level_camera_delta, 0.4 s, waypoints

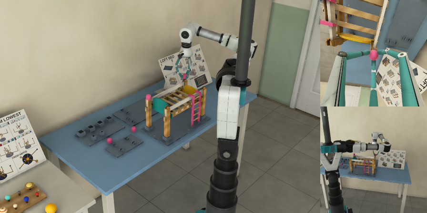R 157 1051 2094, 0 100 6, -49 -5 87, 23, tips 0 -18 198, 15 9 198, -16 9 199. Base. Camera 1296, 0 52 85, 100 0 0

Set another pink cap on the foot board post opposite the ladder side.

R500507501500500500485t500517494i474485489m527485489 B500500500
